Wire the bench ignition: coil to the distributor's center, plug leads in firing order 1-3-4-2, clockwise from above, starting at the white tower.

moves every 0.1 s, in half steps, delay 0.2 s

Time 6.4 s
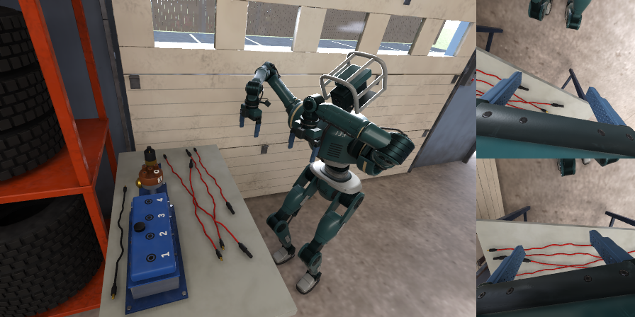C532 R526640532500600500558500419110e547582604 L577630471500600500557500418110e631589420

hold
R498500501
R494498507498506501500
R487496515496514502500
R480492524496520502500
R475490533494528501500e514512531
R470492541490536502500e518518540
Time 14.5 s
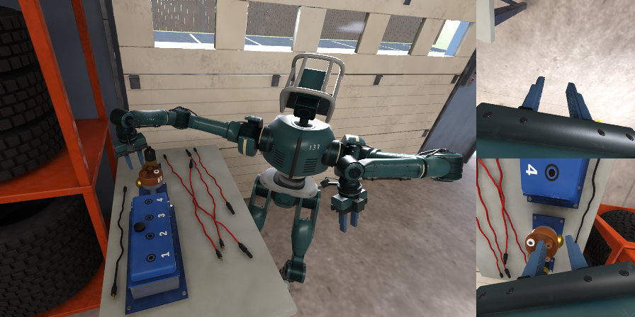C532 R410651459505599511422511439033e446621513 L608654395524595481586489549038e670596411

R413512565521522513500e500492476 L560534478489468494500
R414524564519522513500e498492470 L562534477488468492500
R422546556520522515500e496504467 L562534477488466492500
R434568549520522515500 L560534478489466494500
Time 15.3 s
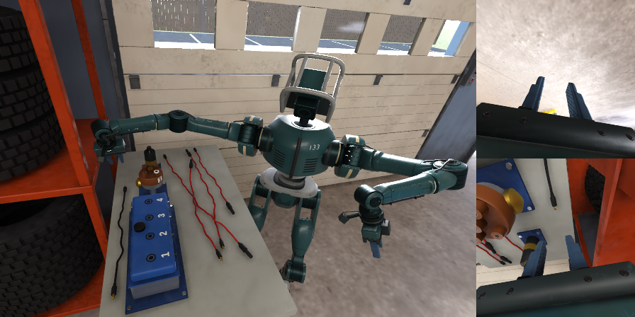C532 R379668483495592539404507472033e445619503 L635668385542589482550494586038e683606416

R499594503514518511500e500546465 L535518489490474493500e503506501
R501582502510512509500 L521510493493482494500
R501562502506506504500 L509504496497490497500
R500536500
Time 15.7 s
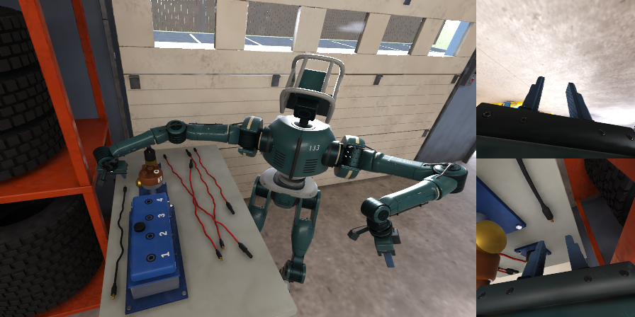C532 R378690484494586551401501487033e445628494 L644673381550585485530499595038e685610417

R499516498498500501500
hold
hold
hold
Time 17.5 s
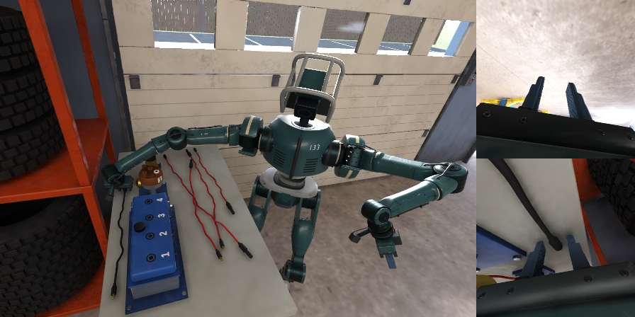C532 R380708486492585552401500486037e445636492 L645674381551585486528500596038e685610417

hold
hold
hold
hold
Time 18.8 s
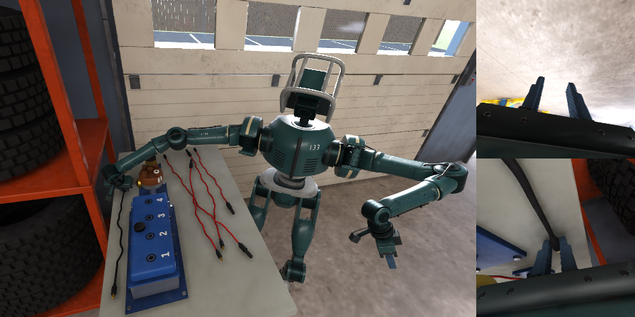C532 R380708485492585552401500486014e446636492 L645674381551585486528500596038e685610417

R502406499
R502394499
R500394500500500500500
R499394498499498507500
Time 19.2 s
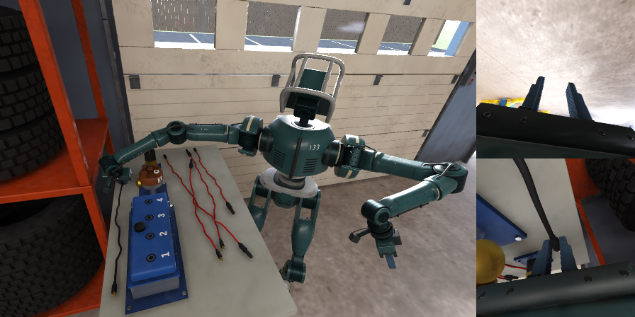C532 R380694486492585552401500486014e445630499 L645674381551585486528500596038e685610417

R499394494498498516500
R500396480495500524500
R503398466494500531500
R508404453494498536500
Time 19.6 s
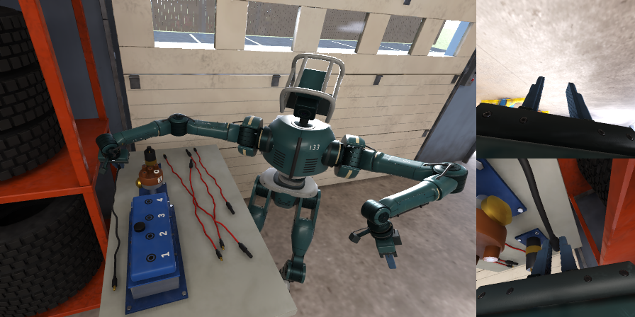C532 R380671485487585550401494485014e445625506 L645674381551585486528500596038e685610417

R512412442492498536500e504480505
R516420432492498536500
R519426424491496534500
R522434416491496534500
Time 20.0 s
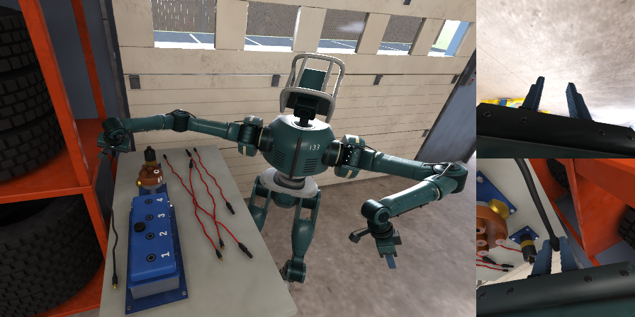C532 R382650476464582545407468485014e445621509 L645674381551585486528500596038e685610417

R523440413491498534500
R526446410491498534500
R527450407492496536500
R527454407492496536500
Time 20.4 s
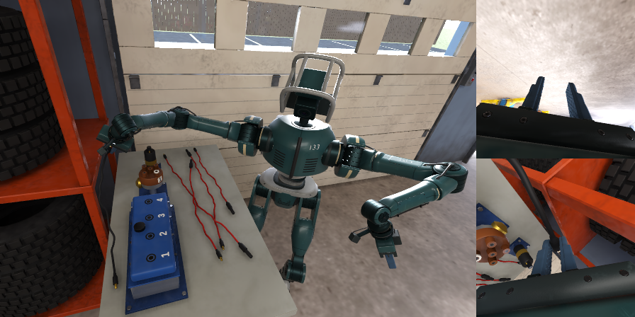C532 R386634458443572539419443486014e446616502 L645674381551585486528500596038e685610417

R527454407491498534500
R528450409491498534500
R529444411491496534500
R528438414491496534500
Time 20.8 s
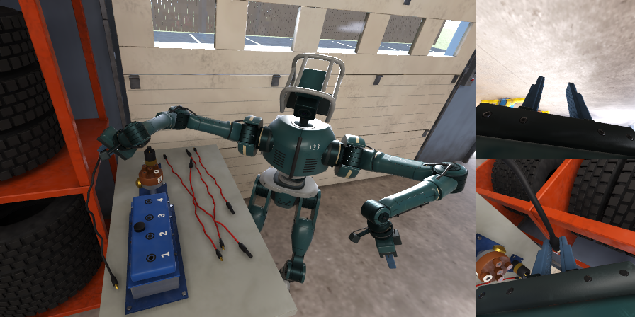C532 R393623437424555534438422489014e448610490 L645674381551585486528500596038e685610417

R527432418491496534500e536460438
R527424427492496536500e541454445
R525414437490496537500e539462450
R521406447491498534500
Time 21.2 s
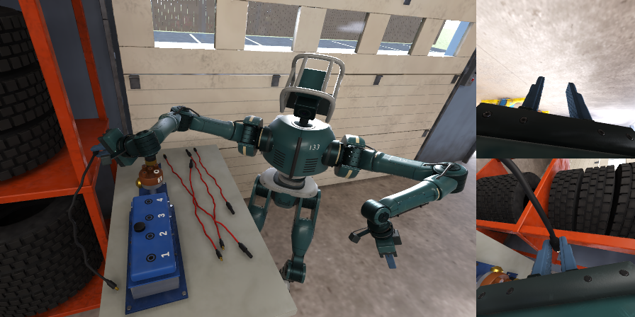C532 R399610418411535530461408493014e455603475 L645674381551585486528500596038e685610417

R519398459491498534500
R516392476492496536500
R511388491492496536500
R508386499491496534500
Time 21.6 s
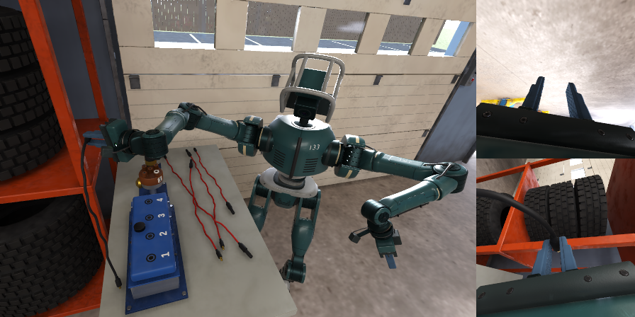C532 R404589406404512526488401500014e464595465 L645674381551585486528500596038e685610417

R508388499491496534500
R509400500493498529500
R507418501496498521500
R505442502
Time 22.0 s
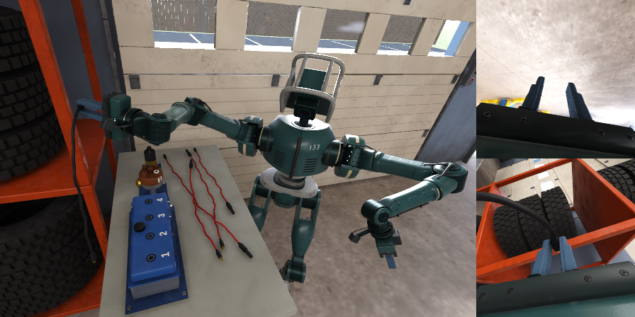C532 R406563404404487524515401506014e468589463 L645674381551585486528500596038e685610417

R503466501499500503500
R502484499
hold
hold
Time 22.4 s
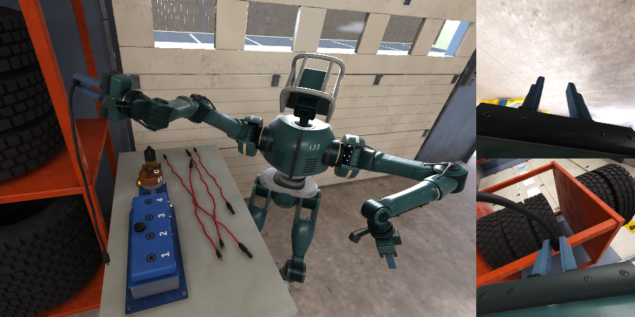C532 R407550405405479524524403508014e472586461 L645674381551585486528500596038e685610417

hold
hold
hold
hold
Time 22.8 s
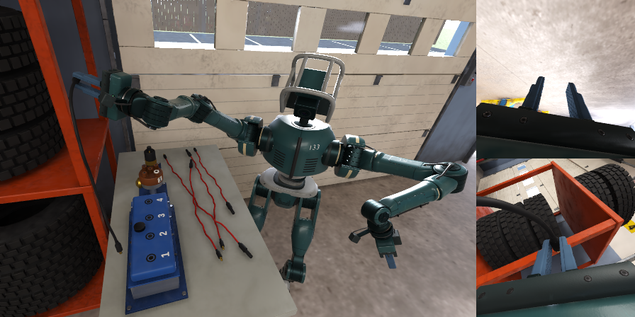C532 R407549405405479524524403508014e473586461 L645674381551585486528500596038e685610417

hold
R498500501498500501500
hold
R500500500
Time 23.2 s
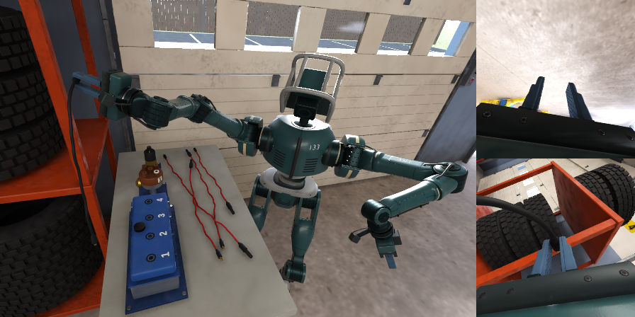C532 R407549405405479524524403508014e473586461 L645674381551585486528500596038e685610417

hold
hold
hold
hold
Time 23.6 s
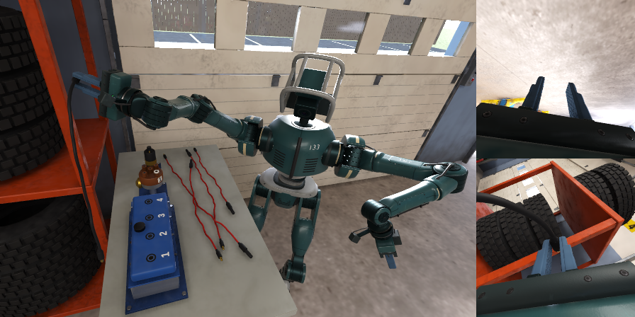C532 R407549405405478524524403509014e473586461 L645674381551585486528500596038e685610417

hold
hold
hold
hold
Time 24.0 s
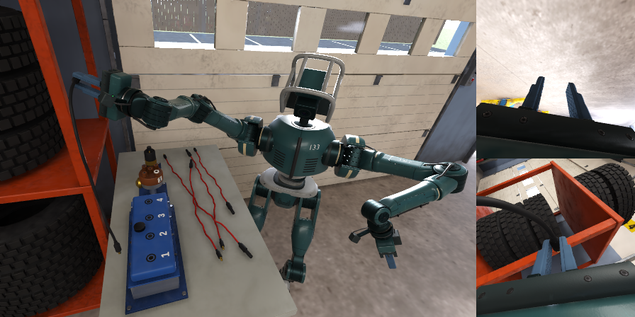C532 R407549405405478524524403509014e473586461 L645674381551585486528500596038e685610417

hold
hold
hold
hold
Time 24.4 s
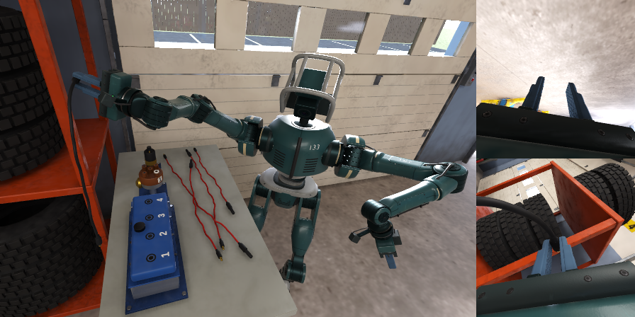C532 R407549405405478524524403509014e473586461 L645674381551585486528500596038e685610417

hold
hold
hold
hold
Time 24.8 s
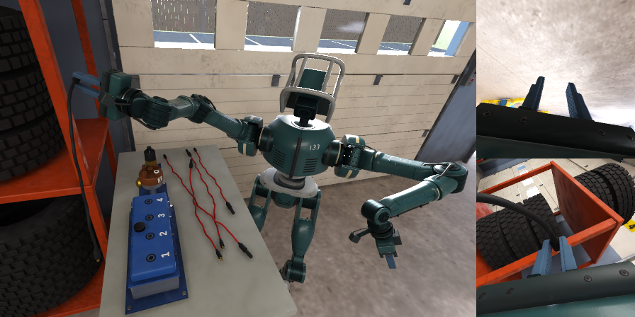C532 R407549405405478524524403509014e473586461 L645674381551585486528500596038e685610417

hold
hold
hold
hold
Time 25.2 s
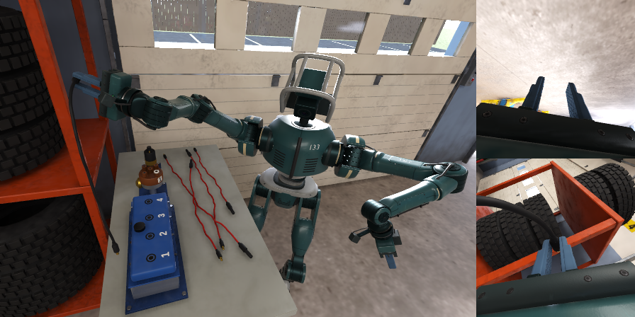C532 R407549405405478524524403509014e473586461 L645674381551585486528500596038e685610417

hold
hold
hold
hold
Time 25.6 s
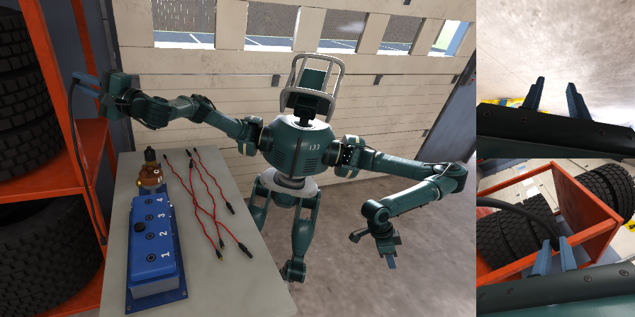C532 R407549405405478524524403509014e473586461 L645674381551585486528500596038e685610417

hold
hold
hold
hold
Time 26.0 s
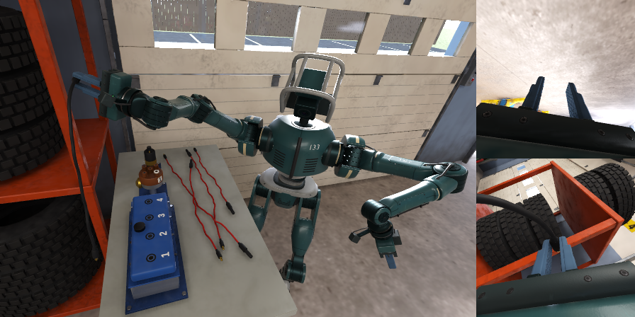C532 R407549405405478524524403509014e473586461 L645674381551585486528500596038e685610417

hold
hold
hold
hold
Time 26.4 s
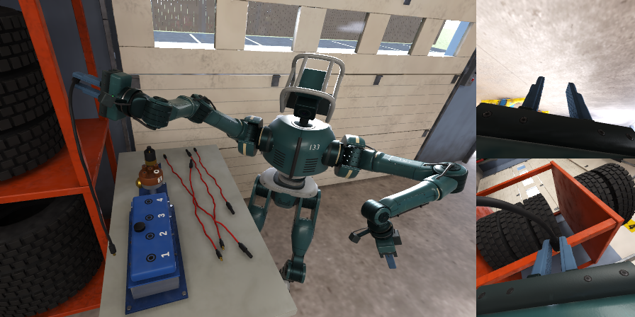C532 R407549405405478524524403509014e473586461 L645674381551585486528500596038e685610417

hold
hold
hold
hold
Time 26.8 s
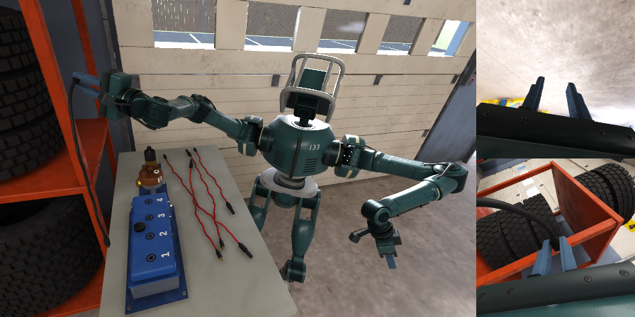C532 R407549405405478524524403509014e473586461 L645674381551585486528500596038e685610417

hold
hold
hold
hold
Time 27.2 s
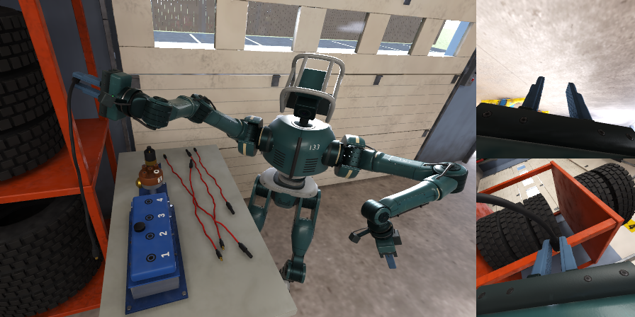C532 R407549405405478524524403509014e473586461 L645674381551585486528500596038e685610417

hold
hold
hold
hold
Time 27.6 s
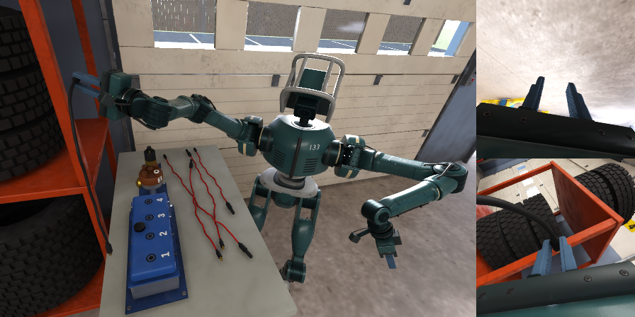C532 R407549405405478524524403509014e473586461 L645674381551585486528500596038e685610417

hold
hold
hold
hold
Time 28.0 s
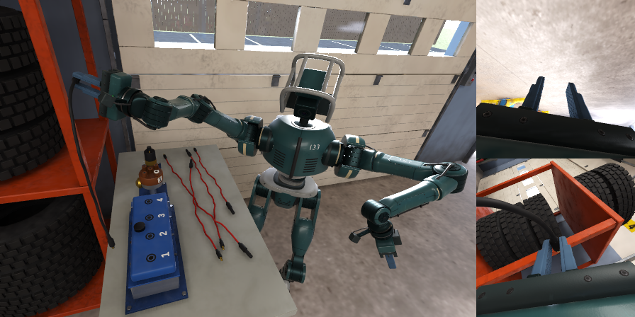C532 R407549405405478524524403509014e473586461 L645674381551585486528500596038e685610417

hold
hold
hold
hold
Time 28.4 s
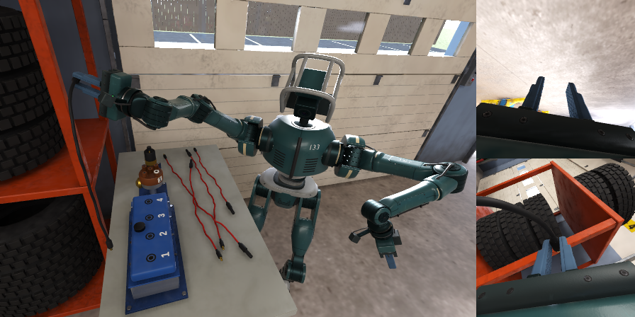C532 R407549405405478524524403509014e473586461 L645674381551585486528500596038e685610417

hold
hold
hold
hold
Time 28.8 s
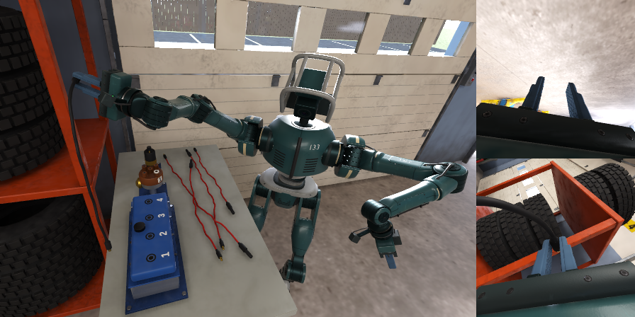C532 R407549405405478524524403509014e473586461 L645674381551585486528500596038e685610417

hold
hold
hold
hold
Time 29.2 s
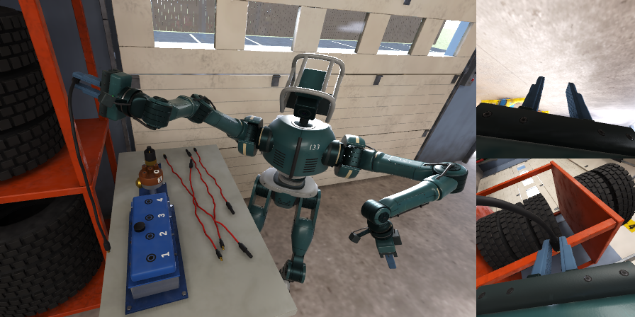C532 R407549405405478524524403509014e473586461 L645674381551585486528500596038e685610417

hold
hold
hold
hold
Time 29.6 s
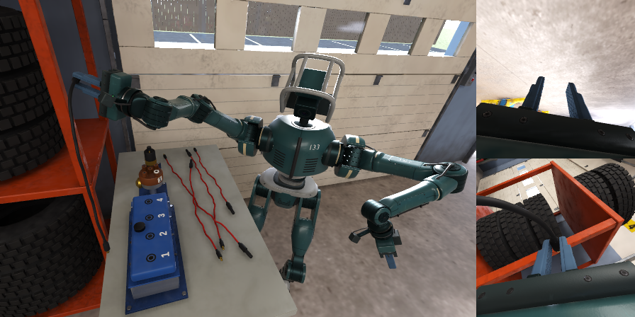C532 R407549405405478524524403509014e473586461 L645674381551585486528500596038e685610417

hold
hold
hold
hold
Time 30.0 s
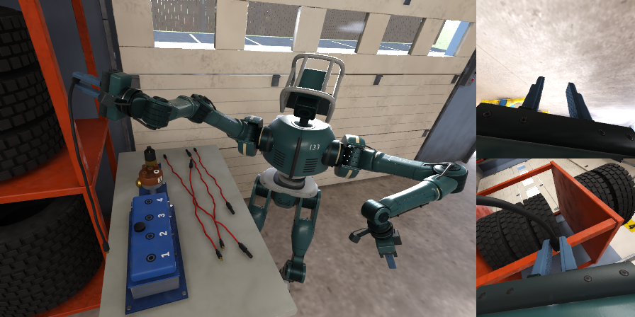C532 R407549405405478524524403509014e473586461 L645674381551585486528500596038e685610417

hold
hold
hold
hold
hold
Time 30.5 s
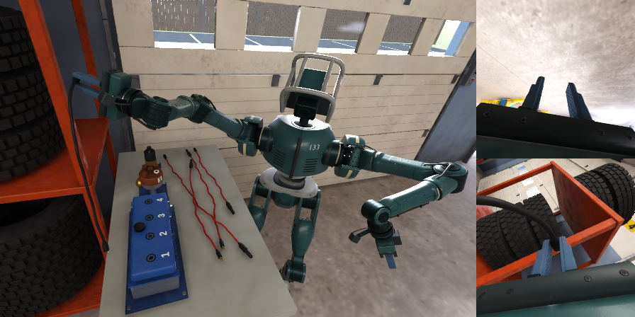C532 R407549405405478524524403509014e473586461 L645674381551585486528500596038e685610417

hold
hold
hold
hold
hold
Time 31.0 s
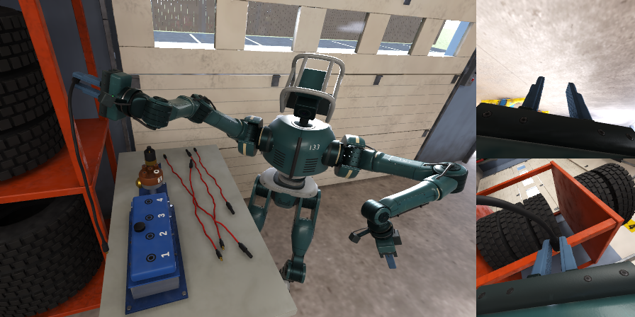C532 R407549405405478524524403509014e473586461 L645674381551585486528500596038e685610417

hold
hold
hold
hold
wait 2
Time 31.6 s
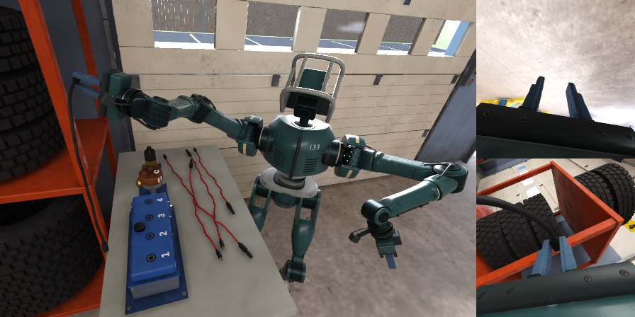C532 R407549405405478524524403509014e473586461 L645674381551585486528500596038e685610417

hold
hold
hold
hold
